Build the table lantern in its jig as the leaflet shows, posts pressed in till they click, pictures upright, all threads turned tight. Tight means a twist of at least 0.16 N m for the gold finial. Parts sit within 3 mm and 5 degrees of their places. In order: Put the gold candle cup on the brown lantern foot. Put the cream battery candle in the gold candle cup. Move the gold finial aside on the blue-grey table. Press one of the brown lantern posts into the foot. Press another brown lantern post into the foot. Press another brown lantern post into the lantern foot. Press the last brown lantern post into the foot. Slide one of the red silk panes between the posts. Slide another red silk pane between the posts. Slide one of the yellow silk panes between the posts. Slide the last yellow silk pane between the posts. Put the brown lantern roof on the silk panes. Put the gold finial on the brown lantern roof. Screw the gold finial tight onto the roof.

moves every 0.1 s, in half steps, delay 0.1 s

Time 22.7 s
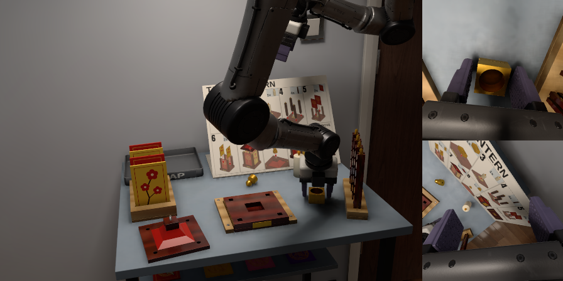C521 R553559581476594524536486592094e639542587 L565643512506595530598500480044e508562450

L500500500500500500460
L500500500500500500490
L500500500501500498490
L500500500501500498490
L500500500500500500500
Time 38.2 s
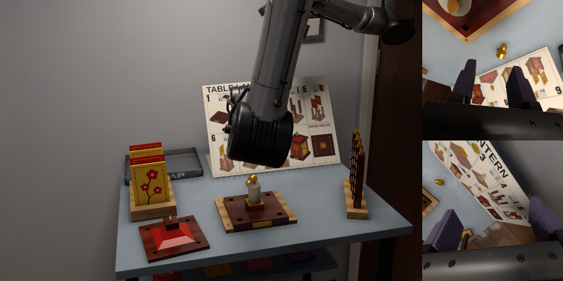C521 R553559581476594524536486592094e639542587 L521616516508595529416490554045e516563421

L501514519493432475500
L501514519492432477500
L501516519492432477500
L501514519490432476500
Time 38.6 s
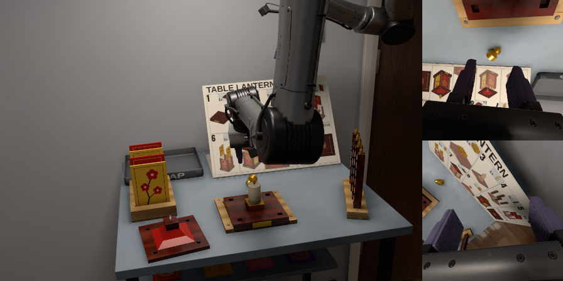C521 R553559581476594524536486592094e639542587 L521619521511595528401511501045e532567428

L501514519490432476500
L501514519490434476500
L501516519490434478497
L501514519490434478500
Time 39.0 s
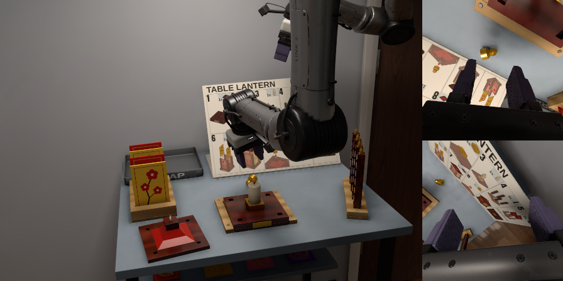C521 R553559581476594524536486592094e639542587 L521622524514595528412525459045e541568434

L501514519490434478500
L499514516488436478500
L499514516487436479500
L501514519487438479500e523492540
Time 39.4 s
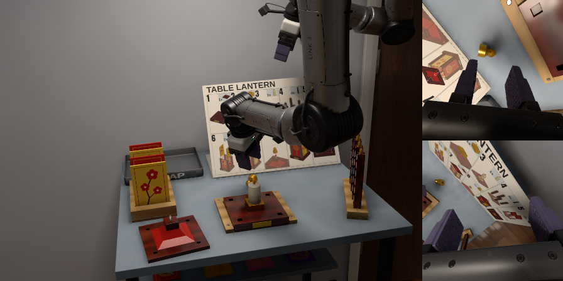C521 R553559581476594524536486592094e639542587 L521625529516595527452531418042e553566446

L503514518487438479500e497498524
L499514516487438479500e484500518
L497514516487438479500e485500516
L499514518487440479500e486498519
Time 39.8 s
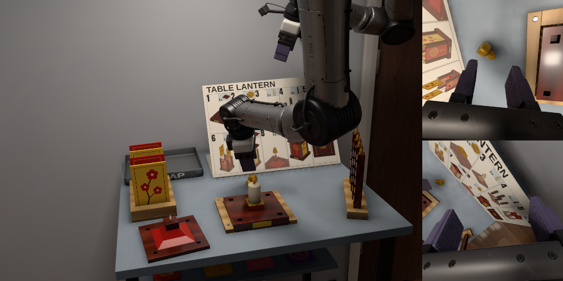C521 R553559581476594524536486592094e639542587 L521628532519595526497527404042e551566451

L501516517487440479500e478500512
L499516516487442481500e478500512
L500516515487442481500e481500515
L501514517487444481500e483498516
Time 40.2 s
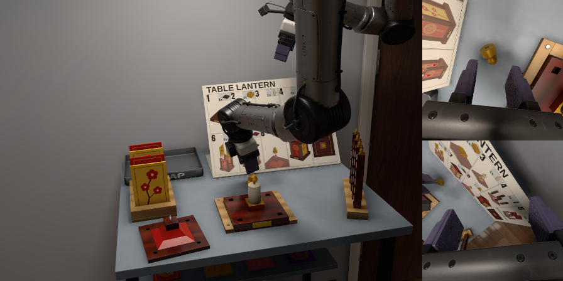C521 R553559581476594524536486592094e639541587 L521631535521594525535517408042e548566453

L502516515487444481500e482498518
L498518512488452484500e479498515
L499518510489462488500e485498514
L500510506493478494500e493500508
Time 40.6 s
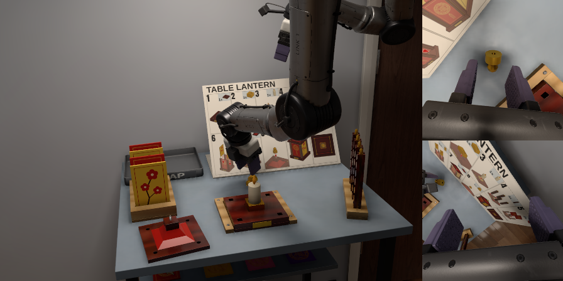C521 R553559581476594524536486592094e639541587 L521635538523594525568502427042e544565457

Le499500504
L500500500
hold
L500502500
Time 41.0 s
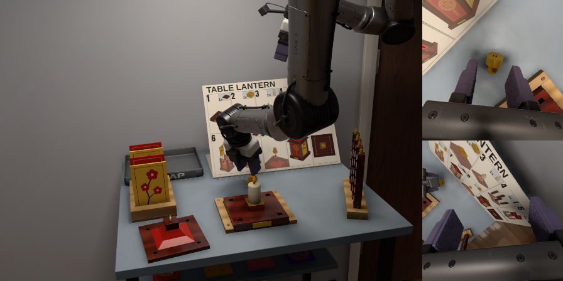C521 R553559581476594524536486592094e639541587 L521636539523594525573500431042e543565458

L504514501500498500500
L510528501500496500500e493500502
L511536503500496500500e482500503
L509534505e481500509
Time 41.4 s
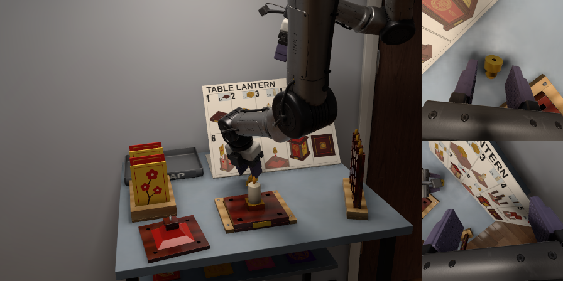C521 R553559581476594524536486592094e639542587 L523641539523594525574500433042e542565459

L506532508500498500500
L508528509
L507518504
hold
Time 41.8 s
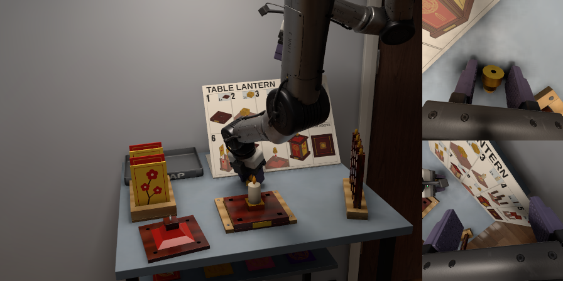C521 R553559581476594524536486592094e639542587 L524647541523594525575500433042e540564462

hold
hold
L500500500500500500460
L500500500500500500460
L500500500500500500460
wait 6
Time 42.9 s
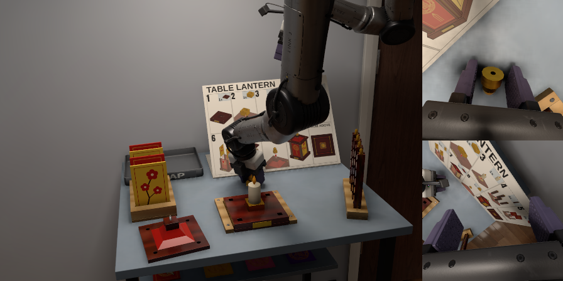C521 R553559581476594524536486592094e639542587 L524647541523594525575500433041e540564462

L500500500500500500468
hold
hold
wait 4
L502482501503510503500
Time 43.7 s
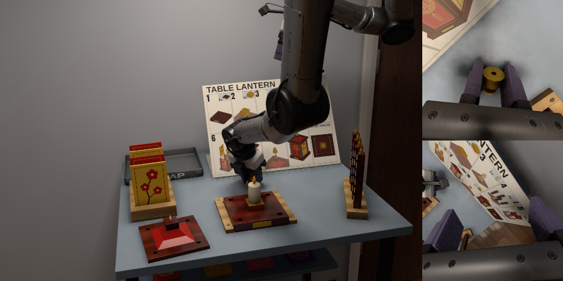C521 R553559581476594524536486592094e639542587 L524647541523594525575500433027e540564462

L504468501506522508500
L506472500509538513500
L511486499511552518500
L510494501512558522500
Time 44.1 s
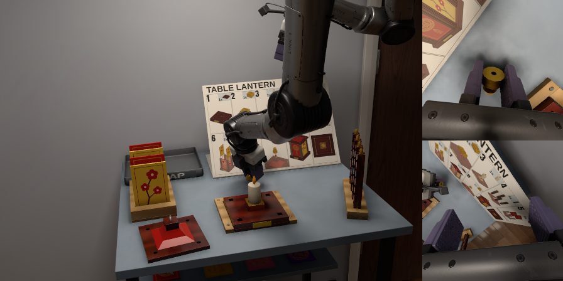C521 R553559581476594524536486592094e639542587 L525641541521594526555511417027e540565458

L510496501512560522500
L512496502512562522500
L511498499512562522500e469502484
L511498499510562522500
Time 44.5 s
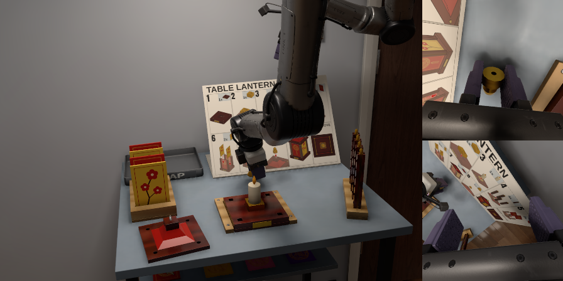C521 R553559581476594524536486592094e639542587 L528641541516595526511524404027e535566455

L510498501510564524500
L512498502510564524500
L513500500510564524500
L511500499508564523500
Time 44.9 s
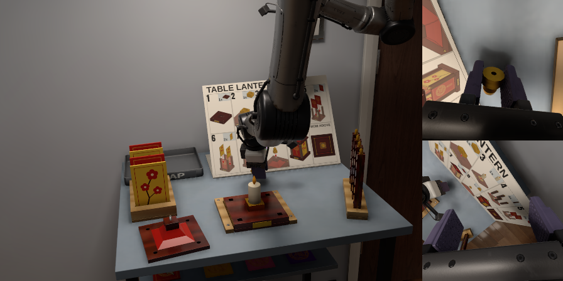C521 R553559581476594524536486592094e639542587 L530641541512596526468528410027e530566453

L513500500506566523500
L512498502505566525500
L512500502505566525500e465492506
L512500502505566525500
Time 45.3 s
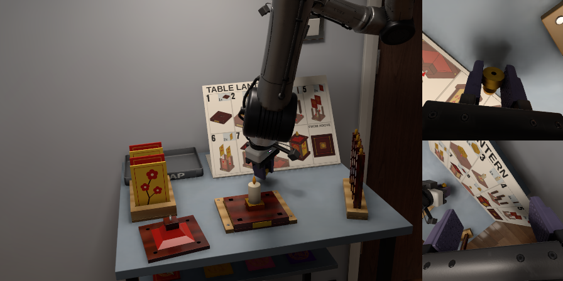C521 R553559581476594524536486592094e639542587 L533641541506596526421521442027e523565454

L511500499503568524500
L513500500503568524500
L513500500503568524500
L513500500501568525500
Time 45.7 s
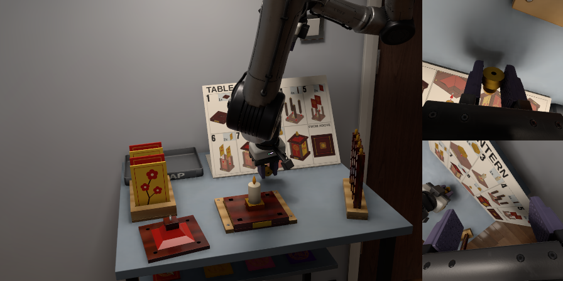C521 R553559581476594524536486592094e639542587 L535641541502596526401506487027e517563456

L510500501499570525500
L512500502499570525500
L513500500499568525500e474486525
L513500500498568527500
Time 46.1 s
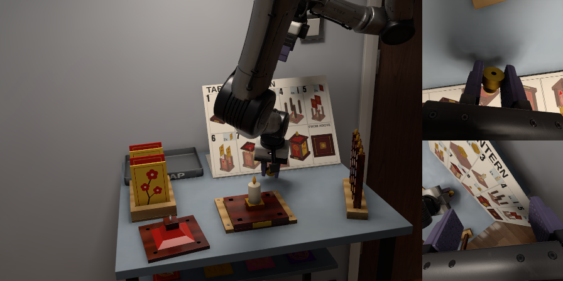C521 R553559581476594524536486592094e639542587 L538641541498597526406490531027e513561459

L512500502496570526500
L512500502494570525500
L513500500494568525500
L513500500494568525500
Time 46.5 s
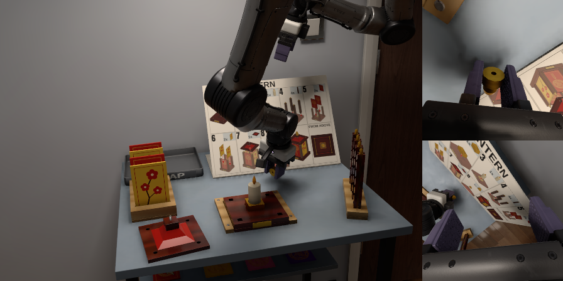C521 R553559581476594524536486592094e639542587 L540641541492596526441474577027e508557467

L513500500494568525500
L512500502492570525500e488480538
L515500500491570524500e492478541
L512500502491568524500e496480541
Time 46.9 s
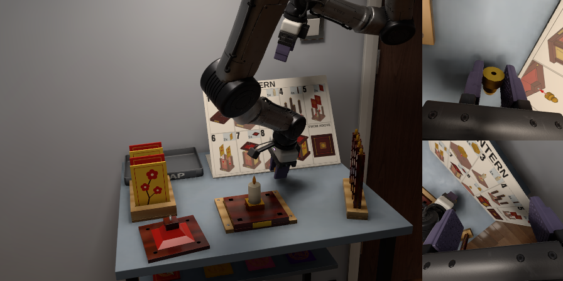C521 R553559581476594524536486592094e639541587 L543641541487596526491472596027e506554474

L513502500490568526500e501480540
L513500500488568526500
L512500502486566525500
L512500502486566525500
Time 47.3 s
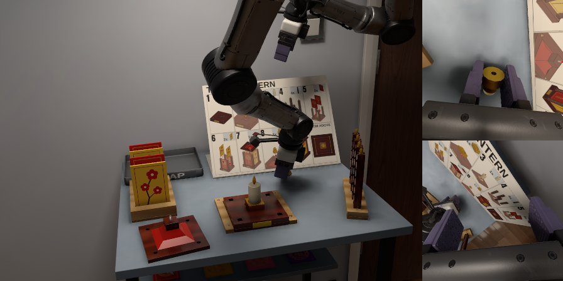C521 R553559581476594524536486592094e639541587 L546641541482595526542483589027e507549482

L513500500487564523500
L511500499490554520500e510496516
L506502500491540516500e510502503
L504510499495522509500
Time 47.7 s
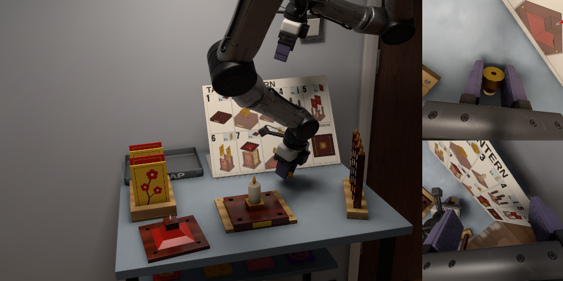C521 R553559581476594524536486592094e639541587 L548641541479594526573497569027e508547486

L502516501e517512491
L500522500e519518485
L501522498e519516485
L500514500
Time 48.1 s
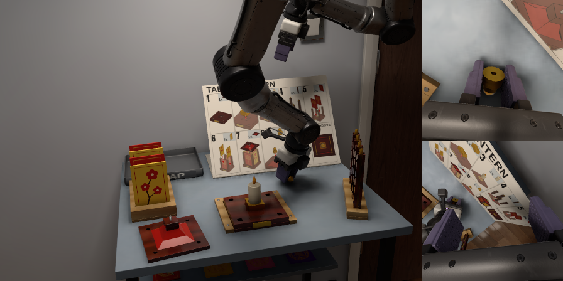C521 R553559581476594524536486592094e639542587 L548646541478594526577500564027e513551484

hold
hold
hold
L500500500500500500515
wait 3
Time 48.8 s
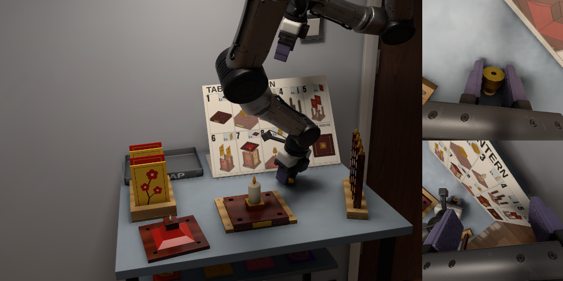C521 R553559581476594524536486592094e639542587 L548646541478594526577500564027e513551484

hold
hold
hold
hold
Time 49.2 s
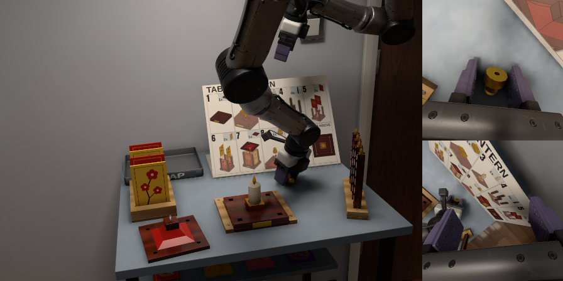C521 R553559581476594524536486592094e639542587 L548646541478594526577500564042e513551484

hold
hold
hold
hold
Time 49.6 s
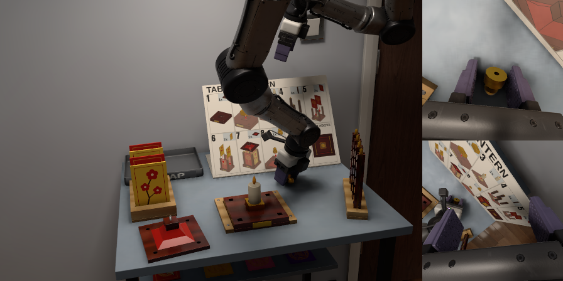C521 R553559581476594524536486592094e639542587 L548646541478594526577500564042e513551484

hold
L500474500
L501446498500502500500
L507426492500506500500
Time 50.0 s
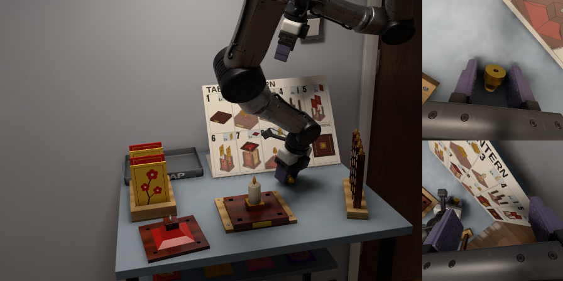C521 R553559581476594524536486592094e640542587 L548641541478594527577500564042e509549484

L515422479498512499500
L529422465498518499500
L535426454498524499497
L543430446498530499500
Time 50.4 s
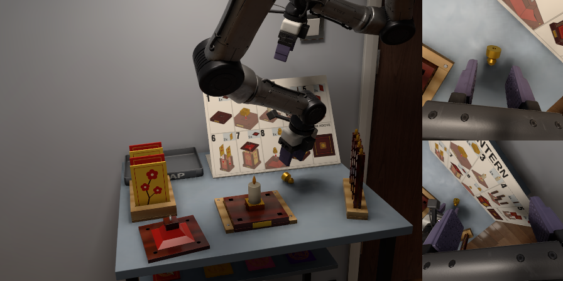C521 R553559581476594524536486592094e640542587 L552627536481594528583500556042e501546483

L547432441498534499500
L548434437498534499500
L549434433498536499500
L552438432498536499500
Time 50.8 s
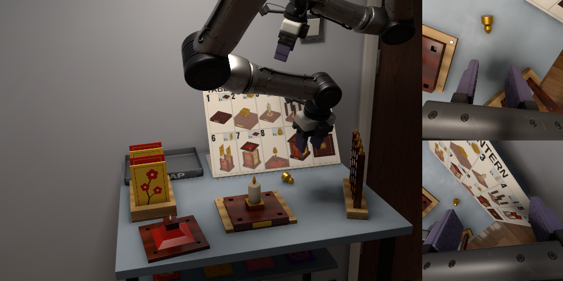C521 R553559581476594524536486592094e640542587 L563611521490595531595500532039e493542483

L554438433498536499500
L553442435498536499500
L551448436498536499497
L548456437498534499500
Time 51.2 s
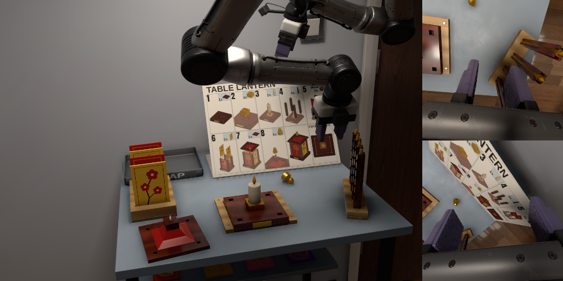C521 R553559581476594524536486592094e639542587 L572600509497595532600500510039e493540486

L548464437498534499500e523506513
L548478439498532501500e526520495
L544494444498530501500e527536473
L534518458498522499500e518542455
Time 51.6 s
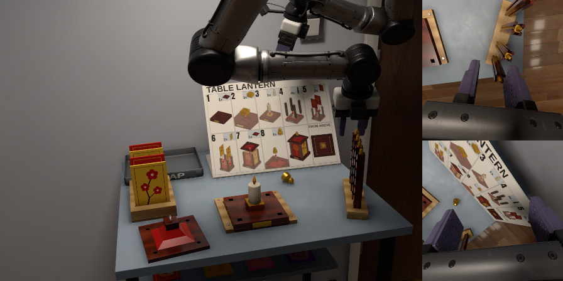C521 R553559581476594524536486592094e639541587 L583593495505595530599500483036e499543486

L518538474498514499500e509538450
L505530489e503522468
Le502508488
hold
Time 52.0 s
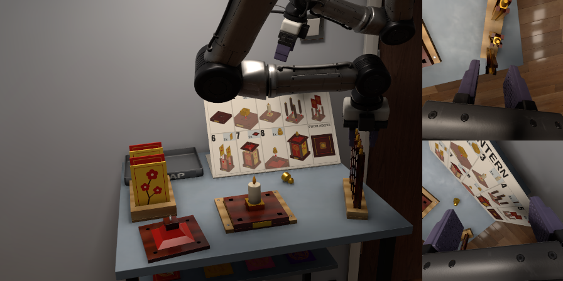C521 R553559581476594524536486592094e639542587 L585599492507595529597500477036e501548479

hold
L500524500e503512476
L501548502e506526452
L502562501e509534434
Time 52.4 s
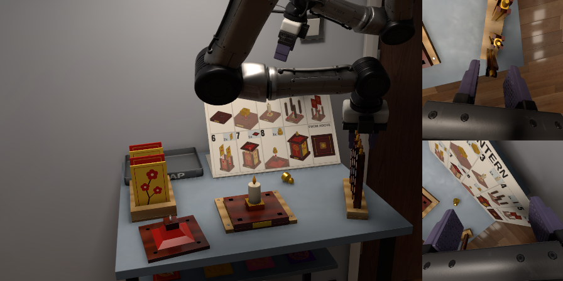C521 R553559581476594524536486592094e639542587 L586603492507595529597500477036e501551474

L502564501502500499500e511536428
L500560500e514530433
L499552498e514524446
L500532500500500500500e510512467
